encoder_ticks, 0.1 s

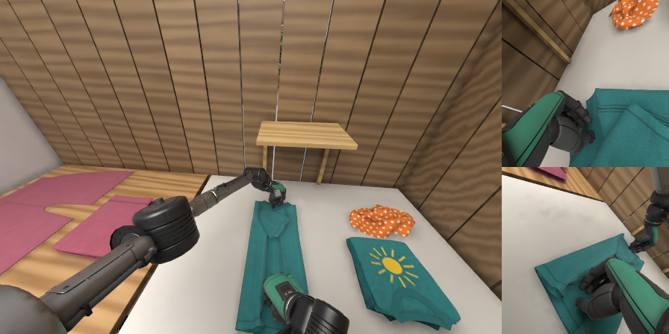R joints 17 37 -59 135 5 -77 41, 306 -10 816, 0 1 -100, 88 48 0, 12, tips 15 33 125, 21 60 125, 4 61 125, -13 61 122, -28 63 109. L joints 73 1 -72 30 80 -44 -27, 670 -8 815, 0 0 -100, -69 72 0, 12, tips 15 -33 124, 21 -60 125, 4 -60 125, -12 -61 122, -28 -63 110. Torso joints 269. Base. Camera 134 14 1344, 83 13 -54, 15 -99 -1
2239,2464,1379,3582,2109,1170,2518,12,15,33,125,21,60,125,4,61,125,-13,61,122,-28,63,109,2881,2064,1232,2388,2953,1543,1745,12,15,-33,124,21,-60,125,4,-60,125,-12,-61,122,-28,-63,110,269,0,0,2048

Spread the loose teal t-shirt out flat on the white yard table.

2239,2464,1379,3579,2110,1172,2517,12,15,33,124,21,61,126,4,61,125,-13,61,122,-28,63,109,2880,2057,1233,2374,2956,1542,1736,15,15,-33,124,22,-63,126,4,-62,125,-12,-61,122,-28,-63,110,269,0,0,2048
